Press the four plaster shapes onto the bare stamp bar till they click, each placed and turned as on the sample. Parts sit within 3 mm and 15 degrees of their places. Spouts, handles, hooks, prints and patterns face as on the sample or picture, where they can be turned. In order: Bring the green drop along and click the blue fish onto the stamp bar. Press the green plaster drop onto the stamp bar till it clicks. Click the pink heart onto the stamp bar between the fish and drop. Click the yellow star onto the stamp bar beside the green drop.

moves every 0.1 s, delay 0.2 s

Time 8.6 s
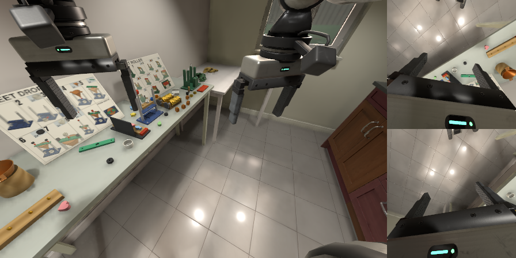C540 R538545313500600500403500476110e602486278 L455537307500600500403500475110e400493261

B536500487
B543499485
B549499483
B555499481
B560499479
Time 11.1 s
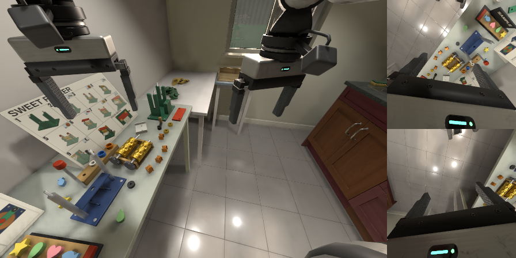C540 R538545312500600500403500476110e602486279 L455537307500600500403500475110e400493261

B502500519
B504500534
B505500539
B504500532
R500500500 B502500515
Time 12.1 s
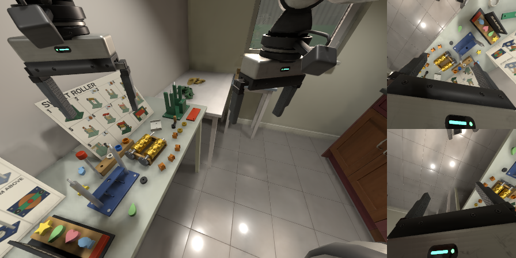C540 R538545312500600500403500476110e602486278 L455537307500600500403500475110e400493261

R500500501
R501500503502501500500
R501499507504501501500
R501499510507501502500
R502498514509502502500
R503497517511503502500
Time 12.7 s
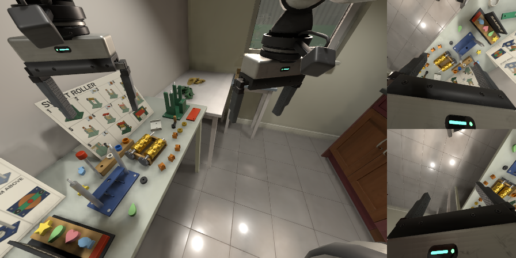C540 R539545314499600503403500476110e602486278 L455537307500600500403500475110e400493261

R503495520512503503500
R503493523514502504500
R503490526517502505500
R503487528519502505500e508503490
R502484529520502506500e508503489
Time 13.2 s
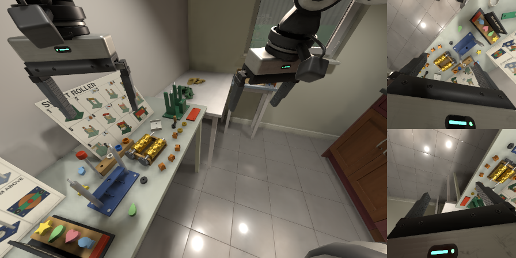C540 R540542324495597524402499481110e606488275 L455537307500600500403500475110e400493261

R502479528521501506500e510506490
R502475528523500507500e511509490
R500471527524499508500e511510490
R498466524525498508500e511510490
R497462520526496508500e512512490
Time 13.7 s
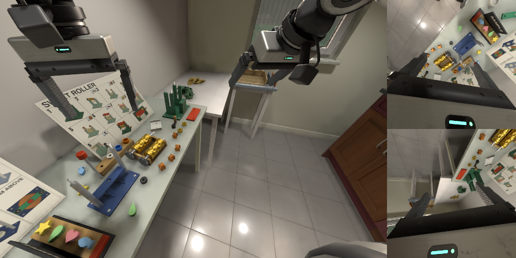C540 R541532340485579560402495482110e611491270 L455537307500600500403500475110e400493261

R495460515527494508500e512514490
R492462510526491507500e512515491
R487483507521486502500e510516496
R482523505511481495500e506514502
R482548503505478492500e505514505
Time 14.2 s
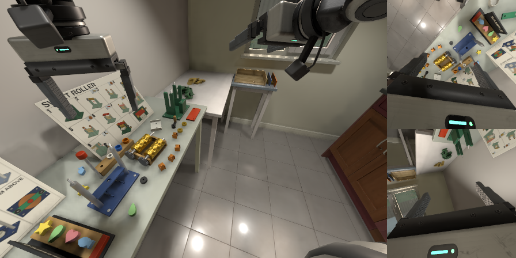C540 R539512350468538587405492469110e617498264 L455537307500600500403500475110e400493261

R488528500509479499500e510523500
R493488496517482510500e514533494
R494465491521483515500e514537493
R491464484521482514500e510539498
R486470477521480512500
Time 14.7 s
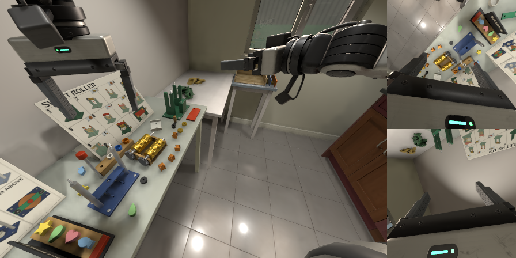C540 R531520351438517576423504436110e622510264 L455537307500600500403500475110e400493261

R480477470520477509500
R475484463520475506500
R471492458520474502500
R467499453520473499500
R465508450520472496500
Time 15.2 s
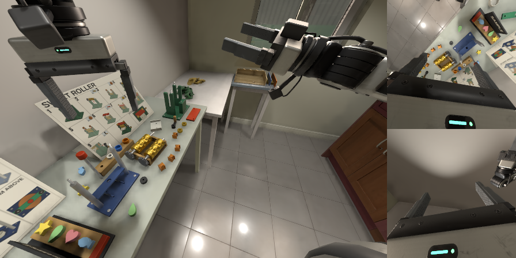C540 R522505336413478543452521415110e625532267 L455537307500600500403500475110e400493261

R466516448520472493500
R468522448520472489500
R471529449520473486500
R474536453521474483500
R479541458522476481500
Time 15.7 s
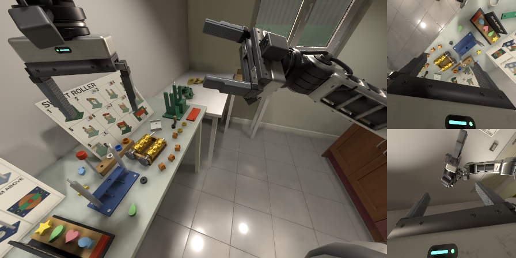C540 R504510308403482484504556417110e616545283 L455537307500600500403500475110e400493261

R485545465522478480500
R490547473522480478500e473486528
R495546481523483477500e474481525
R500544490523485477500e473480522
R503541498523487478500e475481519
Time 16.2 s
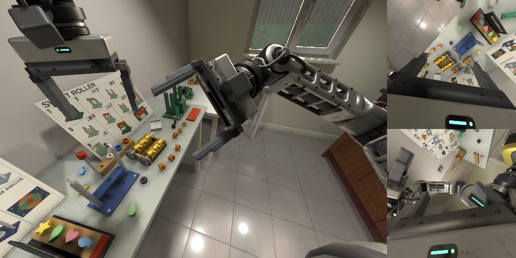C540 R493533287423531445558570458110e601543301 L455537307500600500403500475110e400493261

R506537505523490478500e476479516
R508531510522492479500e476478514
R509526514521494480500e477478511
R510521517520495482500e481479508
R510515519519496484500e482480506
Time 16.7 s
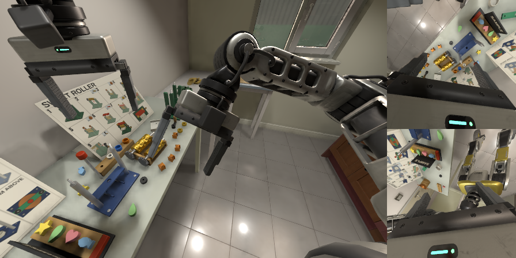C540 R495555287459580456589546502110e587532311 L455537307500600500403500475110e400493261

R509510519518498486500e484481504
R508506518516499488500e486481502
R508504516513499489500
R506502514511499491500
R505501511508499494500
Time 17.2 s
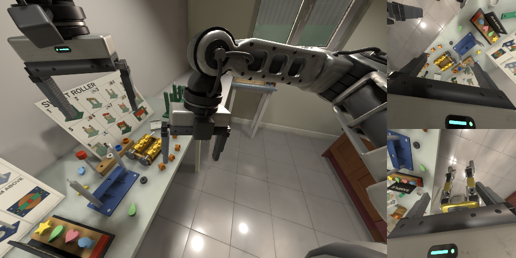C540 R500563297489598486597514519110e577521314 L455536307500600500403500475110e400493261

R504500507506500496500
R502500504
R500500501501500499500
hold
R500500500
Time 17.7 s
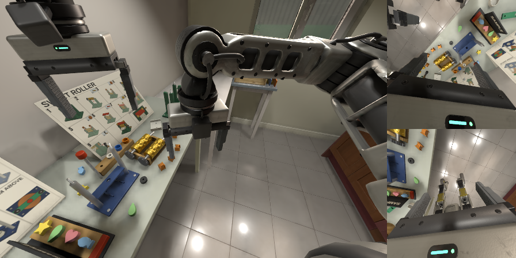C540 R503563302500600500598500520110e574517314 L455536307500600500403500475110e400493261

hold
R499501499500500500460 L499500500500499500460
R492506497500500500460 L490502503500495500460
R484512495500500500460 L479505506500489500460
R474519493500500500466 L467507509500481500473
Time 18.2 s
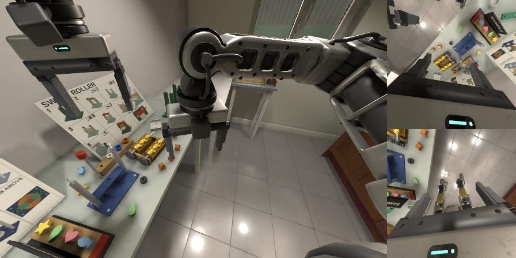C540 R502564302500600500598500520095e573517314 L454536307500600500403500474076e400493260

R466525491 L458509510500474500500
R462529489 L454510508500470500500e482506483
R460530489 L455509505500468500500
R460530488500499501500 L457508501500467500500
R461530488 L459508498500467500500
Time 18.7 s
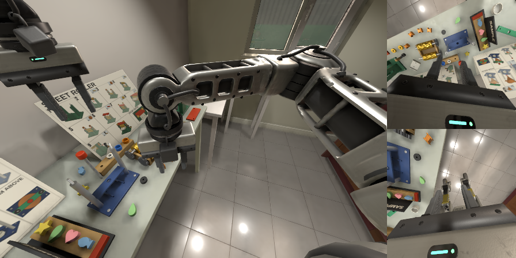C540 R485577297501600500598499521046e557521317 L433541311500600500424500435043e392497254

R461530489 L461507494500468501500
R462531489 L463507491500468501500e488505479
R463533490 L465507490500467500500e489505479
R465534490 L467507489500467500500e489507480
R469535491 L467509489500468501500e489509481
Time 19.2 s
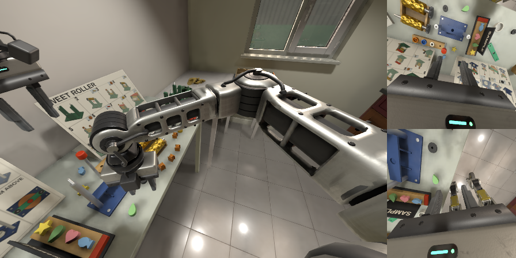C540 R464594291500600500598500521046e534530315 L411545309500600500478500402043e384501244

R474535493 L468511488500468501500e490510481
R483529496 L469513489500467500500e491510482
R492520498 L471516491500467500500
R497510499 L473520494500468500500
L475524497500468500500
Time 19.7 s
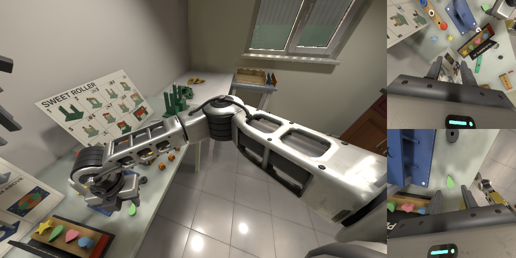C540 R450612287500600500598500521046e518541308 L393552303500600500540500409043e378506234

R500500501500499500500 L479527501500467500500
L484530506500467501500
L489533510500468501500
L492533513500468500500
L495534515500467500500
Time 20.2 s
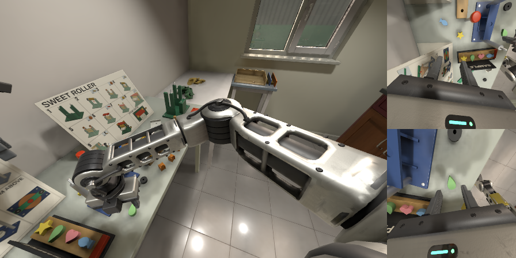C540 R450614287500600500598500522046e517543307 L382566303500600500587500450043e376512231

L497535517500467500500
L499536518501467500500
L500538519501467500500
L501540520500467500500
L502542520500468500500
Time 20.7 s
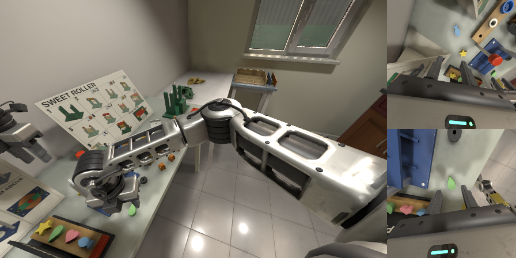C540 R450613287500600500598500522046e517543307 L380586312500600500599500511043e377516240

L503543519501471501500
L503542517501475501500e509523522
L502534511500484500500e507523516
L501523505500493500500e505513509
L501511502e502505503
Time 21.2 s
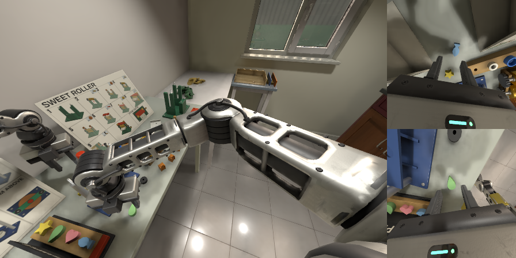C540 R450614287500600500598500522046e517543307 L381610322500600500580500561043e382526254

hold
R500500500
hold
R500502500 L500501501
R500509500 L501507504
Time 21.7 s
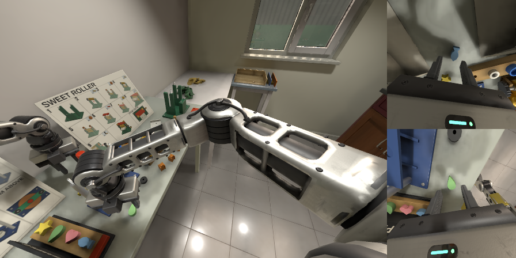C540 R450613287500600500598500522046e517543307 L381614323500600500577500563043e384530257

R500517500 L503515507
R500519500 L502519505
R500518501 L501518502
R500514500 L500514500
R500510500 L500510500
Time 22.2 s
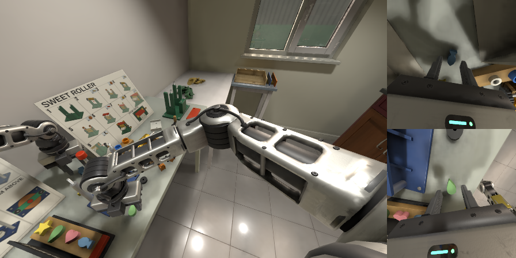C540 R450620287500600500598500522046e517546306 L382620325500600500578500563043e386533260

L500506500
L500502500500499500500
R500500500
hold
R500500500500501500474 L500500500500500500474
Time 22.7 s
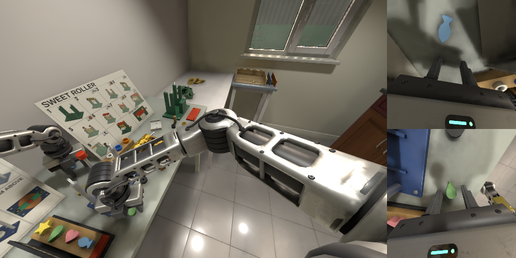C540 R450624287500600500598500522046e516549306 L382624325500600500577500564043e387536261

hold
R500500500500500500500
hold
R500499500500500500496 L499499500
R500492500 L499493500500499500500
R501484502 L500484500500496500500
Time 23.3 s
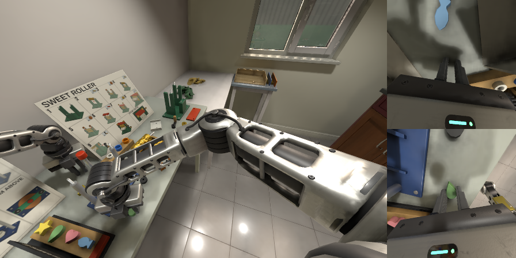C540 R450624287500600500598500522022e516549306 L382624325500600500577500564017e387536261

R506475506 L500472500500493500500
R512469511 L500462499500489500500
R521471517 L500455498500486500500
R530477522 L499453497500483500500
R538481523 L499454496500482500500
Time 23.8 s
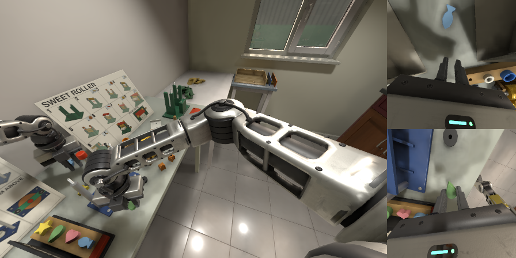C540 R452614290500600500598500521022e520543309 L382612325500600500570500572017e385530258

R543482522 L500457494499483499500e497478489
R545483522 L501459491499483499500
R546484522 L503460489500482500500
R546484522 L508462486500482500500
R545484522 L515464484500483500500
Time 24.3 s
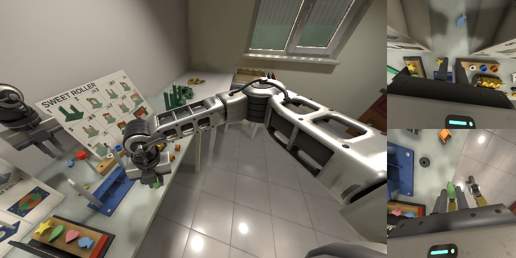C540 R473603302499600500598501521022e543535317 L382588322500600500543500590017e382518251

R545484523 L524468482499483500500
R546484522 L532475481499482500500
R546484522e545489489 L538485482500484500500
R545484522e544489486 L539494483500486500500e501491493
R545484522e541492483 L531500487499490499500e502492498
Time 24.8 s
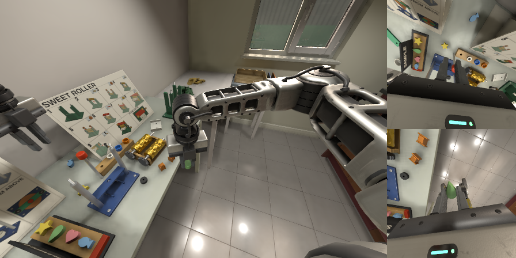C540 R499594314499600500598501521022e571529316 L392569313500600500510500600017e379510242

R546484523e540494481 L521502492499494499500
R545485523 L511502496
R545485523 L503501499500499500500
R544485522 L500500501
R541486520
